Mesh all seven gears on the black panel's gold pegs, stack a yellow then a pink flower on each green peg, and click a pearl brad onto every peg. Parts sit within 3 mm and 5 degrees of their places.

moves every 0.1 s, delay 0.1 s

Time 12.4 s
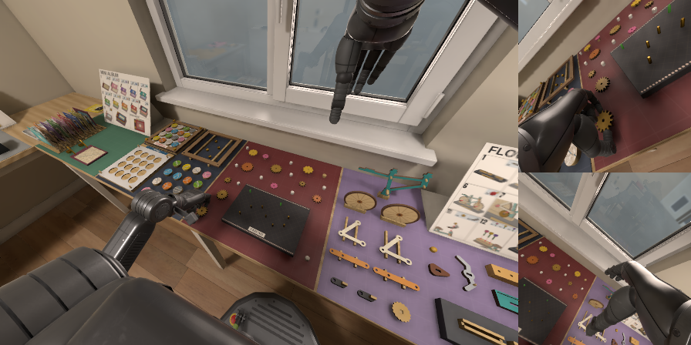C548 R530533325500600500541500591096t515488623i521606624m504606625r487607622l472604602e585519273 L439639333499600501457500410022t517479606i517428608m506456571r490460562l479461556e393614246

L535484495500502500500m500500497r500500497l500500498
L544482494500502500500
L549482494500502500500m500500497r500499498l500499498e522516530
L550485494500502500500
L548490494
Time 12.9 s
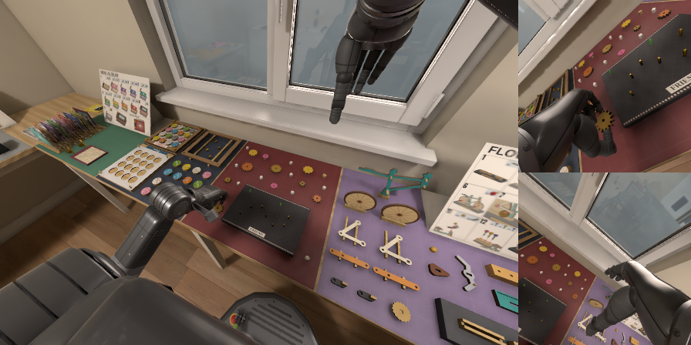C548 R530533325500600500541500591096t515488623i521606624m504606625r487607622l472604602e585519272 L460632330500600501454500411022t517479606i517428608m506456566r490459559l479460553e402620258

L543493494500502500500m500499498r500499499l500499499
L532497495
L522499497500502500500
L511501498
L505502499
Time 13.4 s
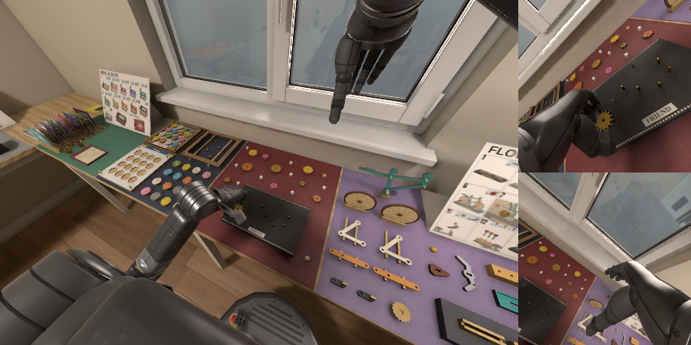C548 R530533325500600500541500591096t515488623i521606624m504606625r487607622l472604602e585519272 L473631328499600501452500412022t517479606i517428608m506455564r490458558l478459552e410624265

hold
hold
hold
L501502499500500499500
L501505499
L501505499499499499500
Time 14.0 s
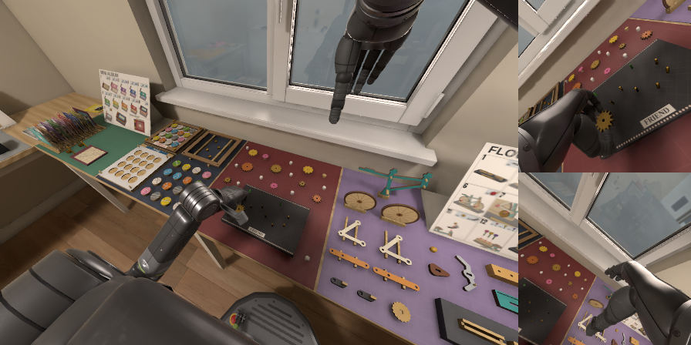C548 R530533325500600500541500591096t515488623i521606624m504606625r487607622l472604602e585519272 L474632328500600500452500412022t517479606i517428608m506455564r490458558l478459552e411624264

L501503499
L501503499500500500500
L500503499
L500502499
hold
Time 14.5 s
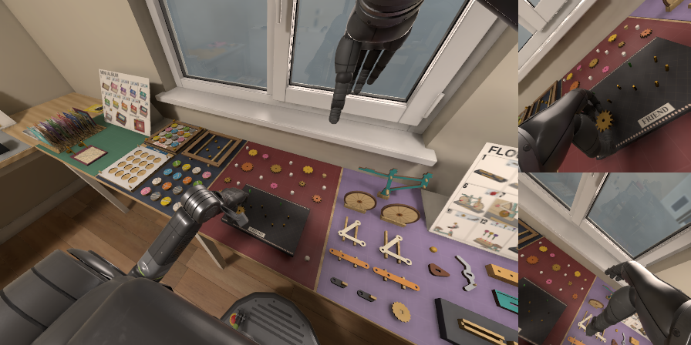C548 R530533325500600500541500591096t515488623i521606624m504606625r487607622l472604602e585519272 L474634328500600500452500412022t517479606i517428608m506455564r490458558l478459552e410624262

hold
L501503499
L501506499
L501507499
L500505499
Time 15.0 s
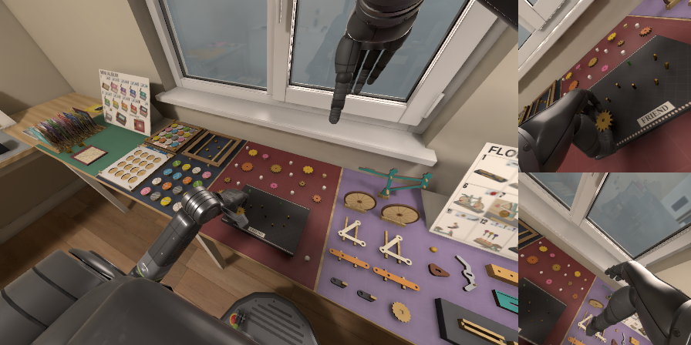C548 R530533325500600500541500591096t515488623i521606624m504606625r487607622l472604602e585519272 L474636328500600500452500412022t517479606i517428608m506455564r490458558l478459552e410624261

hold
hold
L501500499
hold
hold
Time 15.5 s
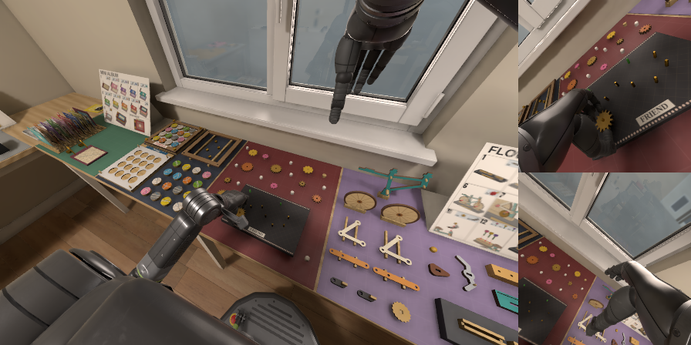C548 R530533325500600500541500591096t515488623i521606624m504606625r487607622l472604602e585519272 L474637328500600500452500412022t517479606i517428608m506455564r490458558l478459552e410624260

hold
Lt499498500i500504499
Lt500499500i500502500
Lt500501500i500499500
Lt500502500
Lt500503500i500498500
Li500497500
Lt500503500i500495499
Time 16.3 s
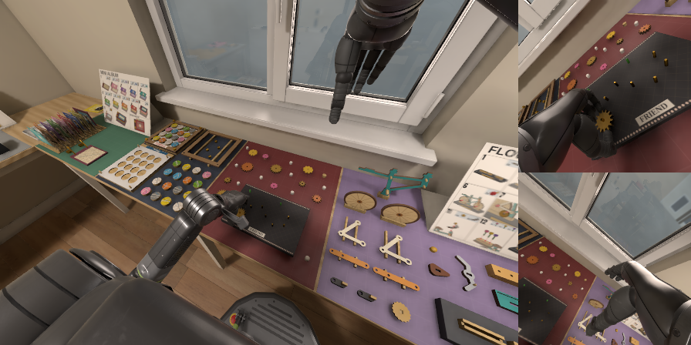C548 R530533325500600500541500591096t515488623i521606624m504606625r487607622l472604602e585519272 L474637328500600500452500412026t517481607i517426608m506455564r490458558l478459552e410624260

Li500496500
Lm500500502r500500502l500501501
Lt499501500m500501505l501502503
L500498500i499500500m500500506l501503503
L500494500m500501505r500500502l501501503
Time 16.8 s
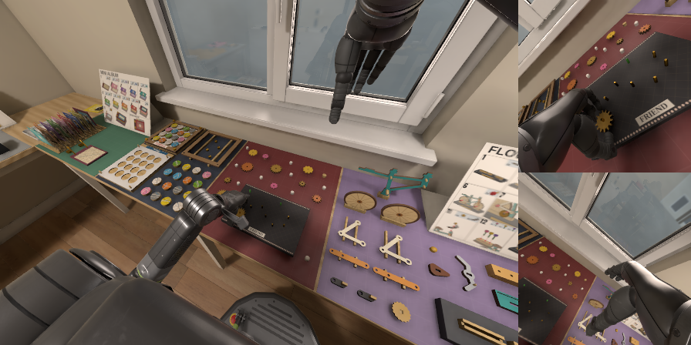C548 R530533325500600500541500591096t515488623i521606624m504606625r487607622l472604602e585519272 L474637328500600500452500412030t517484607i517422608m506456566r490458559l479460553e410624260

L501490500m500500504
L501488500r500500502l500500502
L500489501m500500502r499500502
L497489509500501500500m500500502l500500502
L493490519500503500500r500500502
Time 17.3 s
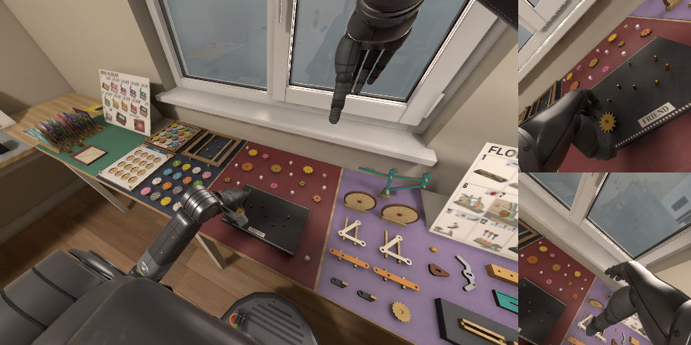C548 R530533325500600500541500591096t515488623i521606624m504606625r487607622l472604602e585519273 L474633328501600500452500412030t516484607i516422608m506456573r490459563l479462557e410624264

L487492533500504500500r500500502
L484495542500505500500l500500501
L482499547500506500500r500501501
L482502547501506500500r500501501
L481505546501506500500l500499501
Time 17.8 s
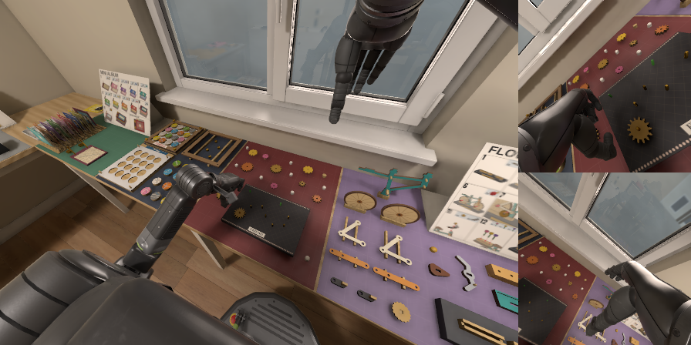C548 R530533325500600500541500591096t515488623i521606624m504606625r487607622l472604602e585519272 L467631346500600499445500416030t516484607i516422608m506456574r490459565l479462559e407619277

L482507545501506500500r500501501
L483508542500506500500e501491522
L485508537500506500500
L489506527501505500500
L493504518501504500500
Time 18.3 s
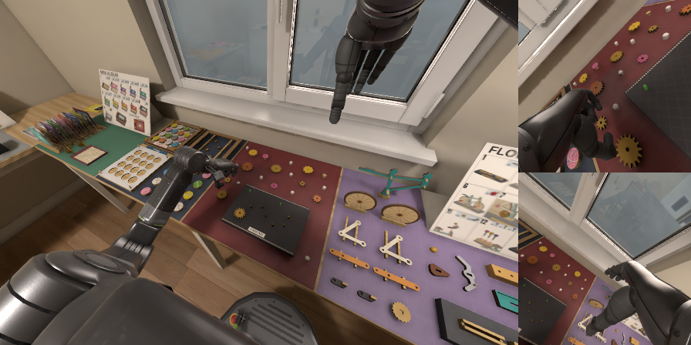C548 R530533325500600500541500591096t515488623i521606624m504606625r487607622l472604602e585519272 L459635367500600499437499423030t516484607i516422608m506456574r490460566l478461560e407614288

L497503508
L499502502501501500500
hold
L501500499
L501499499
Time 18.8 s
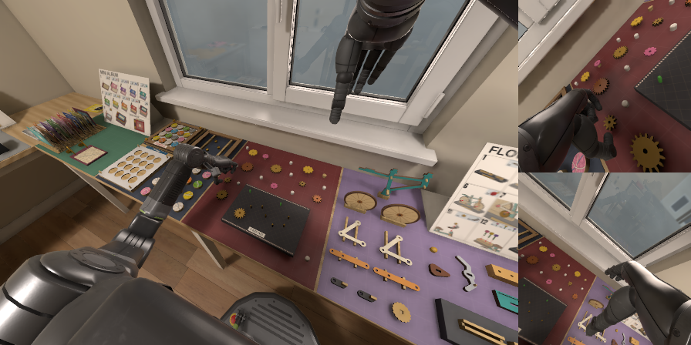C548 R530533325500600500541500591096t515488623i521606624m504606625r487607622l472604602e585519272 L457637371500600500434500425030t516484607i516422608m506456574r490460566l478461560e407613289

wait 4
L500498498
hold
hold
hold
Le492494502
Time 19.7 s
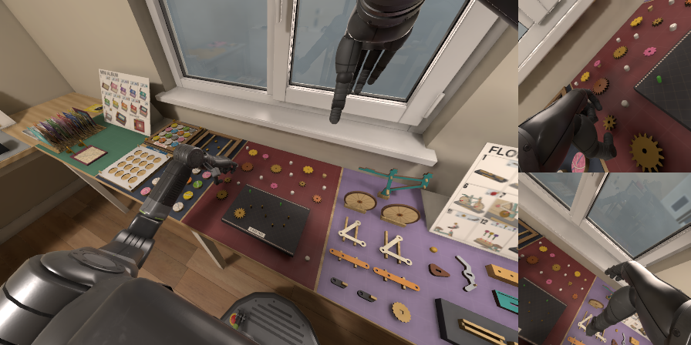C548 R530533325500600500541500591096t515488623i521606624m504606625r487607622l472604602e585519272 L458637371500600500434500424030t516484607i516422608m506456574r490460566l478461560e407613288

Le479483505
Le469473508
Le467467510
Le470465511
Le473463511
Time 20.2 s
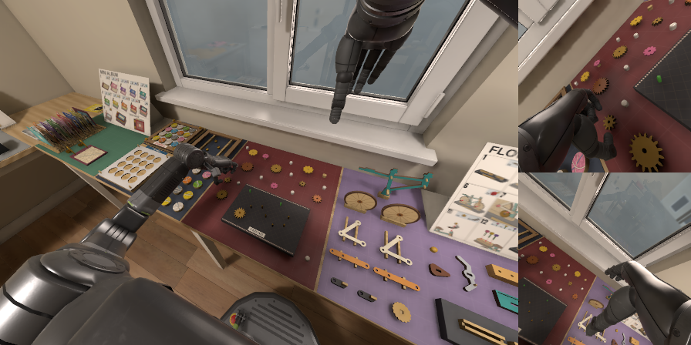C548 R530533325500600500541500591096t515488623i521606624m504606625r487607622l472604602e585519272 L458637370500600500434500425030t516484607i516422608m506456574r490460566l478461560e394601292

Le478464512
Le482465511
Le485467511
Le488467511
Le491470510
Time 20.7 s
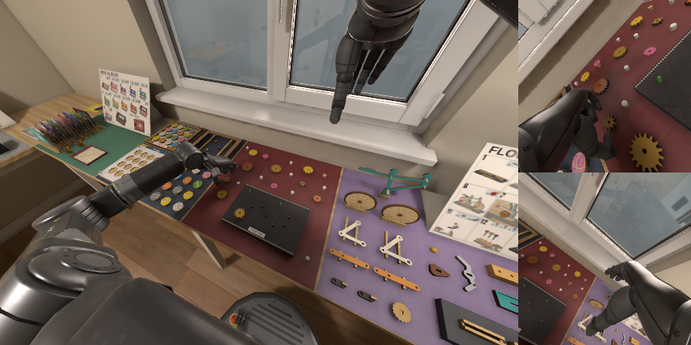C548 R530533325500600500541500591096t515488623i521606624m504606625r487607622l472604602e585518272 L458637370500600500434500424030t516484607i516422608m506456574r490460566l478461560e387587297

Le493472509
Le495475509
Le497478508
Le498480507
Le499481507
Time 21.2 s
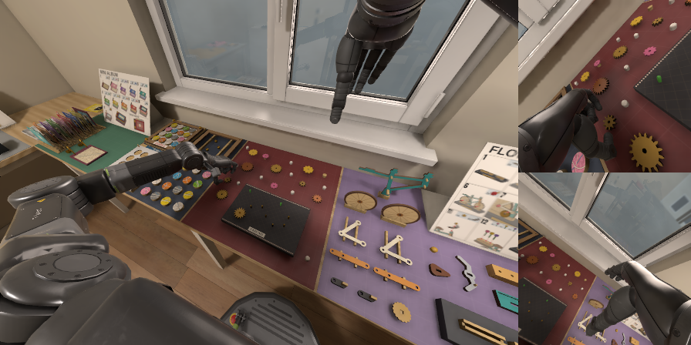C548 R530533325500600500541500591096t515488623i521606624m504606625r487607622l472604602e586519272 L458637370500600500434500424030t516484607i516422608m506456574r490460566l478461560e384572302

Le500482507
Le500483506
Le501484506
Le501485506
Le501486505
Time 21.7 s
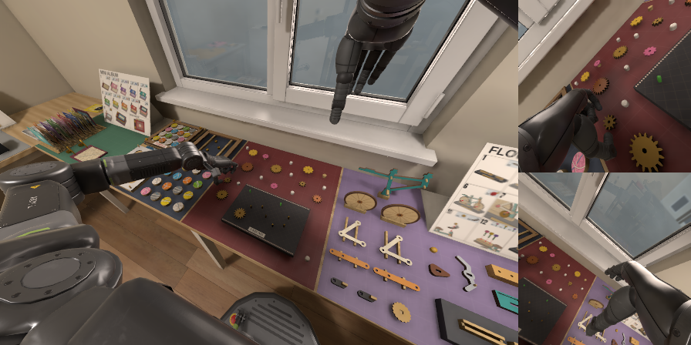C548 R530533325500600500541500591096t515488623i521606624m504606625r487607622l472604602e586519272 L458637371500600500434500424030t516484607i516422608m506456574r490460566l478461560e384564306

Le502488505
Le502486505
Le503486506
Le503485506
Le504486506
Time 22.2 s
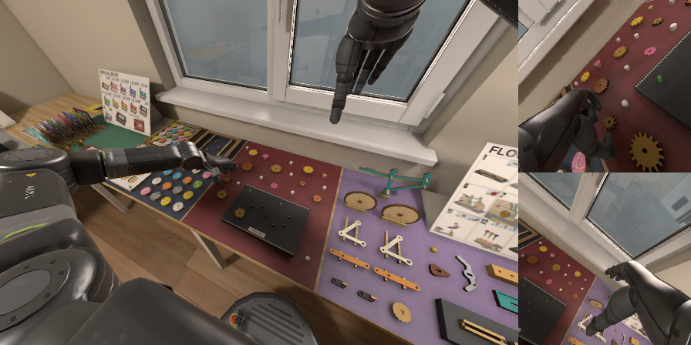C548 R530533325500600500541500591096t515488623i521606624m504606625r487607622l472604602e586519272 L458637370500600500435500424030t516484607i516422608m506456574r490460566l478461560e385557308

hold
Le502493503
hold
hold
hold
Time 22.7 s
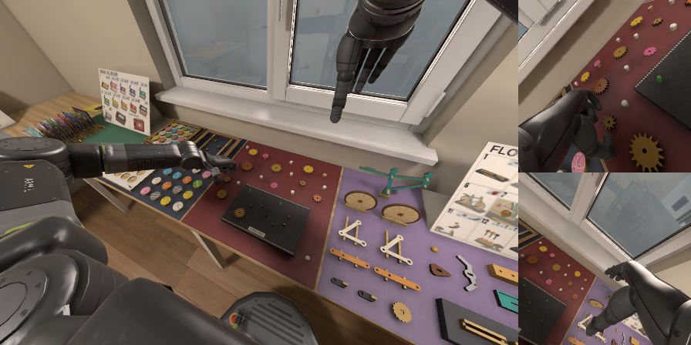C548 R530533325500600500541500591096t515488623i521606624m504606625r487607622l472604602e585518272 L458637370501600500434500425030t516484607i516422608m506456574r490460566l478461560e386553309

hold
L500506499t500498500i500502500
L500512499l501500499
L501514498t501496499i501504499m500500497r500500497l501500497
L501509498t500499500i500501500m499500500r500499500l501500500
L501503499500500501500m500500501r500500501l500500501
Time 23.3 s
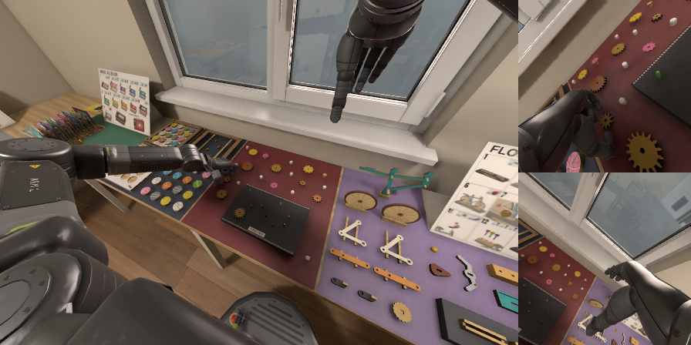C548 R530533325500600500541500591096t515488623i521606624m504606625r487607622l472604602e585518272 L457641370500600500434500424027t516482607i516424608m506456574r490460565l479461559e387555310

Lt500501500
hold
L500500499
hold
Lt501495500i501505500
Lt501489500i501510500
Lt500499500i500502500m500500499r500500499l500500499
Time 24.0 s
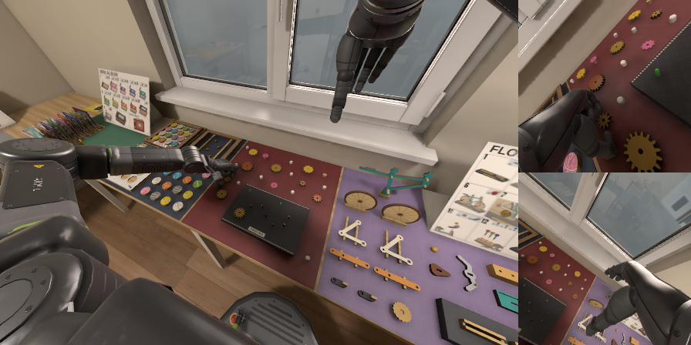C548 R530533325500600500541500591096t515488623i521606624m504606625r487607622l472604602e585518272 L458642370500600500434500425025t516481606i516426607m506456575r490460566l479461560e387555311

Lt500498499i500502499m500500497r500500497l500500497
Lt500500499i500501499
Lm500500497r500500497
Lt500498500i500503500m500500497r500500497l501499498
Lt500497500i500503500m500500497r500500497l501499498
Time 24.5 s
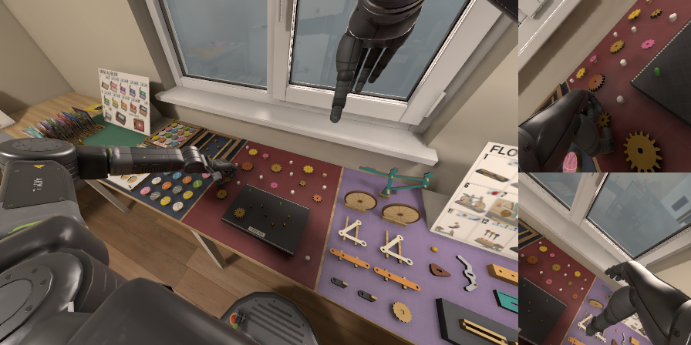C548 R530533325500600500541500591096t515488623i521606624m504606625r487607622l472604602e585518272 L457642370500600500434500424016t517475606i517432606m506456571r490460563l478461557e387555311

Lm500500497r500500497l501499498
Li500503500m500500497r500499497l500500498
L501496499t501497499m500500497l500500498
L501492499i501503499m500500497l500500498
L504487495t501496499i501504499m500499498r500499499l500499498
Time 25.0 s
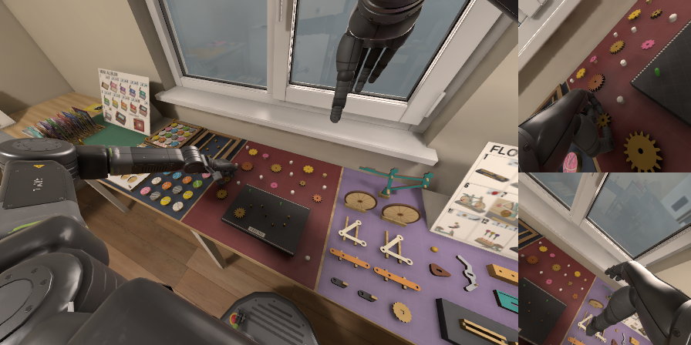C548 R530533325500600500541500591096t515488623i521606624m504606625r487607622l472604602e585518272 L458641370500600500434499424014t517473606i517433607m506456566r490460559l479460553e387555310

L511483488500501500500
L522480478500503500500r499499499
L532478469500504500500r499499499
L538479462500504500500
L540482459500504500500e507498507
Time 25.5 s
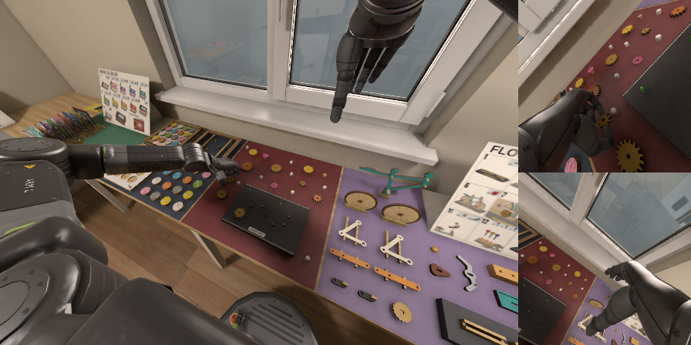C548 R530533325500600500541500591096t515488623i521606624m504606625r487607622l472604602e585518272 L467633361500600500432500427014t517473606i518433608m506455565r490458557l478459552e386554310

L541487458500504500500e513500512
L542493457500504500500e518503516
L541499458500504500500e520508518
L537501463500504500500e522509518
L530502469500504500500e521508516
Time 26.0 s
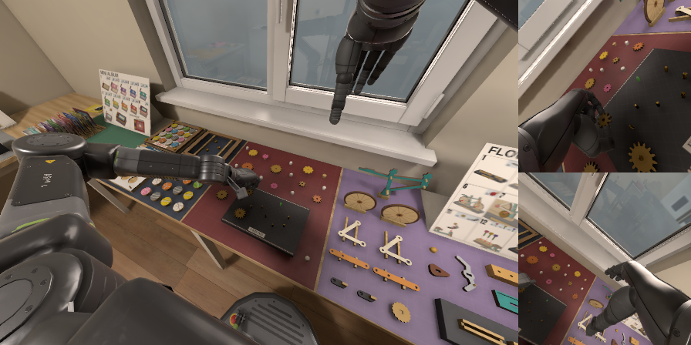C548 R530533325500600500541500591096t515488623i521606624m504606625r487607622l472604602e585519272 L486630341500600500427500432014t518473606i518433608m506455565r490458557l478459552e395557318

L522501478500503500500
L513502486
L506502493500502500500
L502502497
hold
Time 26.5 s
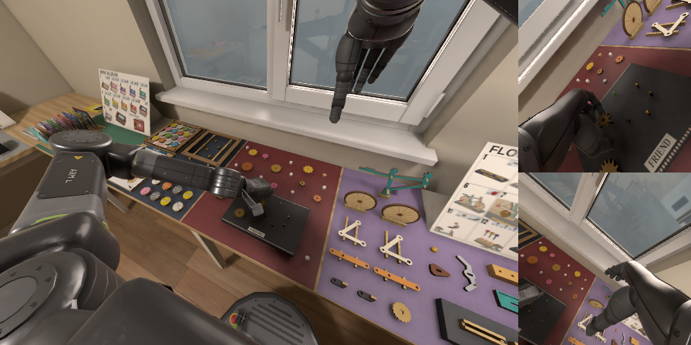C548 R530533325500600500541500591096t515488623i521606624m504606625r487607622l472604602e585518272 L494631333500600500424500435014t518473606i518433608m506455565r490458557l478459552e400558321

L500500499
hold
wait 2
L501500500497499497500
L501501500495499495500
L500502500495499495500
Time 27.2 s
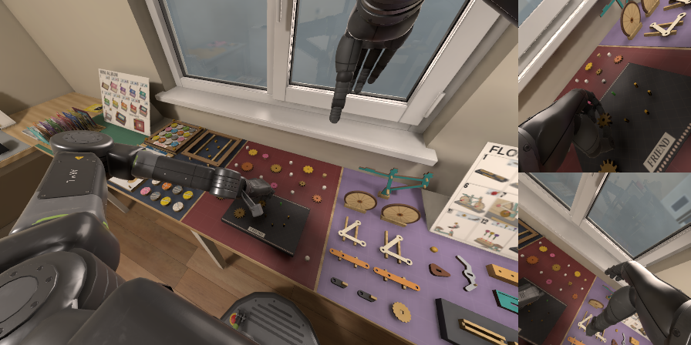C548 R530533325500600500541500591096t515488623i521606624m504606625r487607622l472604602e585518272 L494632333502600497424500435014t518473606i518433608m506455565r490458557l478459552e399559320

L500502499
L501502498
L501502499
L501503499
L500503499
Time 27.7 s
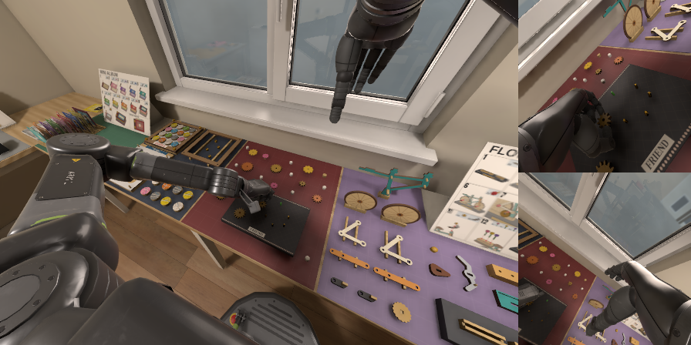C548 R530533325500600500541500591096t515488623i521606624m504606625r487607622l472604602e585518272 L494633333505600494425500434014t518473606i518433608m506455565r490458557l478459552e398560320

hold
L500500499
hold
Lt499497499
hold
L501501499
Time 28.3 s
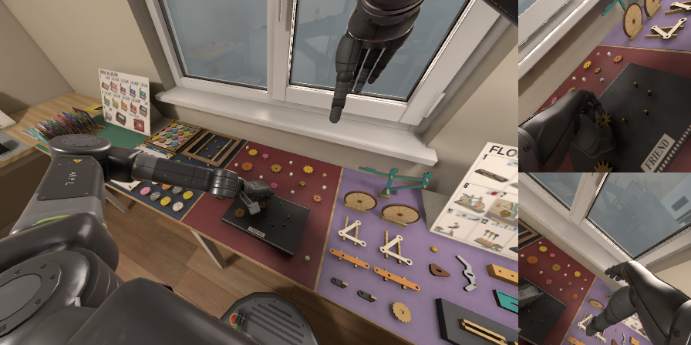C548 R530533325500600500541500591096t515488623i521606624m504606625r487607622l472604602e585518272 L494634333505600494425500434014t517473606i518433608m506455565r490458557l478459552e398560320

L501505499
L500507499
L500506499
L500503499
hold
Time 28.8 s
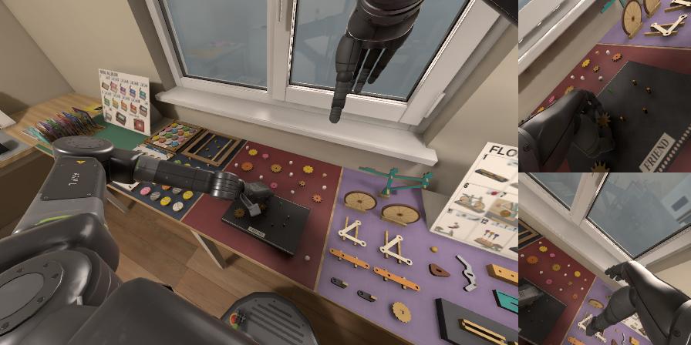C548 R530533325500600500541500591096t515488623i521606624m504606625r487607622l472604602e585518272 L494637333505600494425500434014t517473606i518433608m506455565r490458557l478459552e399561320

hold
hold
Lt500499500i500502499
Lt499500500i500501500
Lt500501500i500499500
Lt500502500i500498500
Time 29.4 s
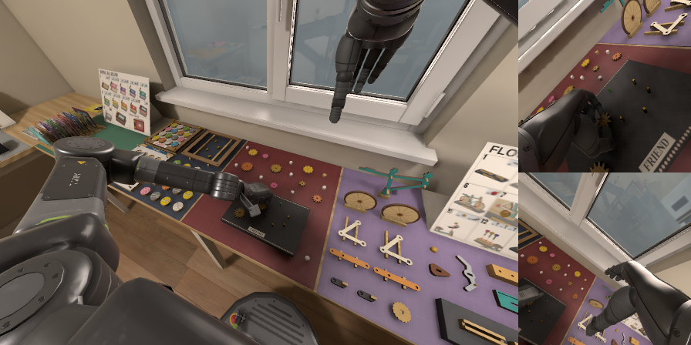C548 R530533325500600500541500591096t515488623i521606624m504606625r487607622l472604602e585518272 L494637333505600494425500434014t517473607i518433608m506455565r490458557l478459552e399562320

Lt500503500i500497500
Lt500503500i500497500
Lt499508501i499492500m500501504r500501502l500501502
Lt499507500i499492500m500501506r500501504l500500503
Li499494500m500501507l500501504
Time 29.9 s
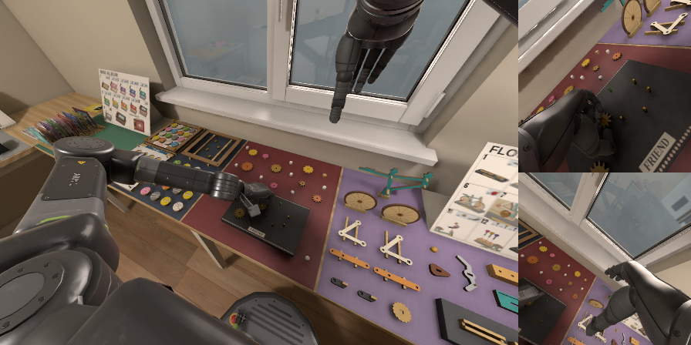C548 R530533325500600500541500591096t515488623i521606624m504606625r487607622l472604602e585518272 L494637333505600494425500434024t516480607i517426608m506456567r490459558l478459553e399562320

Lm500500505
Lt500501500m500500504r500500502
Lr500500502l500500502
L501497499
L501493499r500500502
L501488499r500500502l501500501
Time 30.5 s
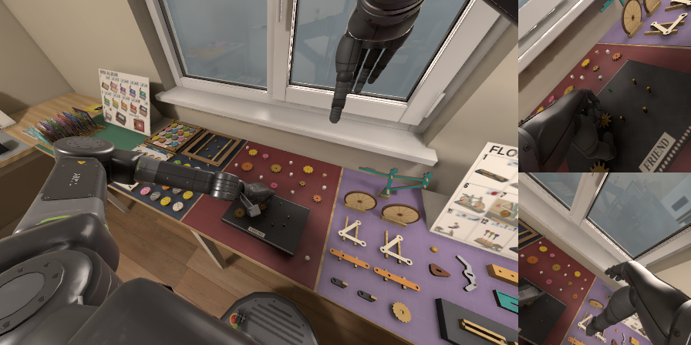C548 R530533325500600500541500591096t515488623i521606624m504606625r487607622l472604602e585518272 L494637333505600494425500434029t516484607i516423608m506456574r490459563l478460557e399561320

L500487499r500500502
L507487500501498500500
L518488502501493501500r500501501l500501501e519499512
L534489505501488502500e537503522
L547491509501485502500e554506527
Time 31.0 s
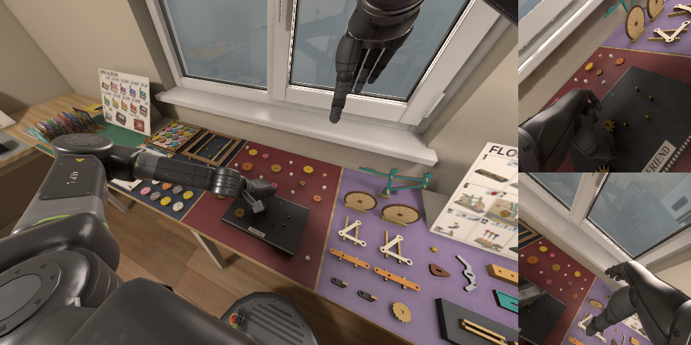C548 R530533325500600500541500591096t515488623i521606624m504606625r487607622l472604602e586518272 L499631334505600495429500430029t516484607i516423608m506456574r490460565l478460559e406560324

L557494511501483502500l501500501e566509527
L560496511501482502500e572510522
L560501510501482502500e573512515
L558507510502482501500e573513508
L554511510502482501500
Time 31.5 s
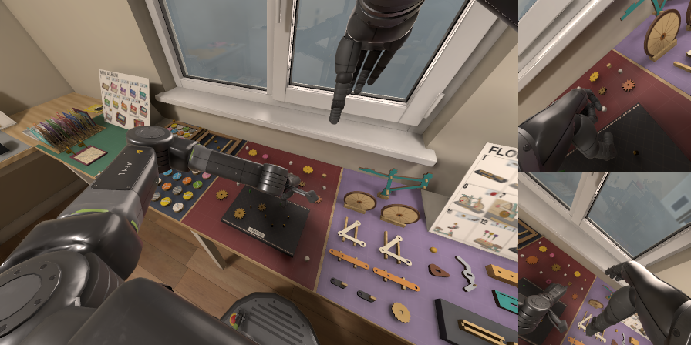C548 R530533325500600500541500591096t515488623i521606624m504606625r487607622l472604602e585519272 L526631339502600497452499412029t516484607i516423608m506456574r490460566l479461560e439566333

L550512509502482502500
L541510507501484502500
L529508504501487501500
L517505503502490500500
L507504501502494500500
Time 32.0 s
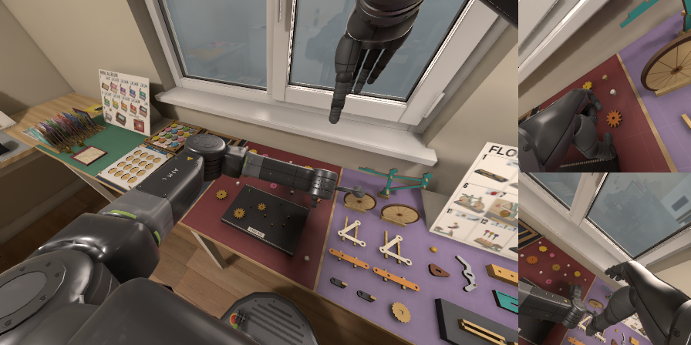C548 R530533325500600500541500591096t515488623i521606624m504606625r487607622l472604602e584518272 L546636343501600499477499403029t516484607i516423608m506456574r490460566l479461560e463571329

L500503500
L499502499
L499500500500500500500
hold
hold
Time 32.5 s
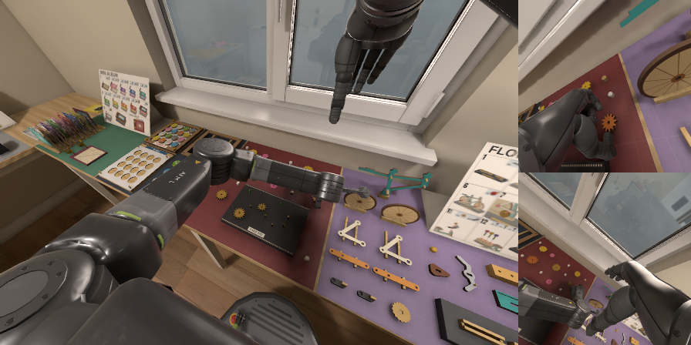C548 R530533325500600500541500591096t515488623i521606624m504606625r487607622l472604602e585518272 L547637343500600500480500402029t516484607i516423608m506456574r490460566l479461560e464572329

hold
hold
hold
L499499500
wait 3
L500506498
L500513497500501500500
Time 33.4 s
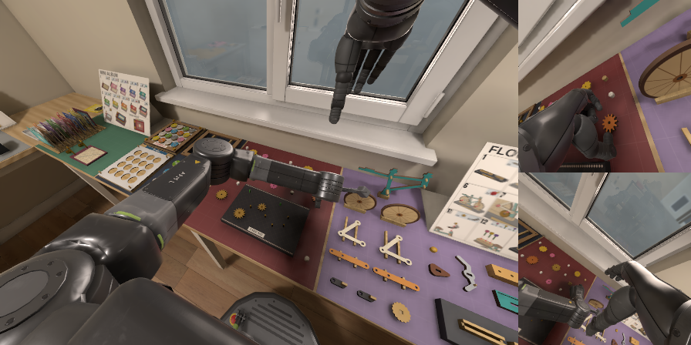C548 R530533325500600500541500591096t515488623i521606624m504606625r487607622l472604602e585518272 L546637344500600500480500402029t516484607i516423608m506456574r490460566l479461560e464573329

L500514497e503505498
L500509499
hold
hold
hold
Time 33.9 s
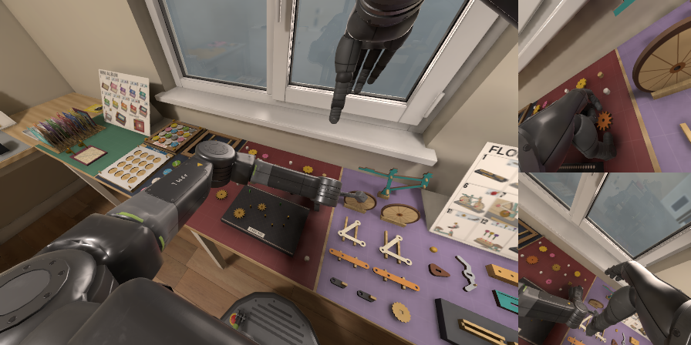C548 R530533325500600500541500591096t515488623i521606624m504606625r487607622l472604602e585518272 L547642343500600500480500402029t516484607i516423608m506456574r490460566l479461560e465574328

Li499500500
hold
Lt501495500i500505500
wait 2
Lt501497499i501505500
hold
Lt500498500i500505500
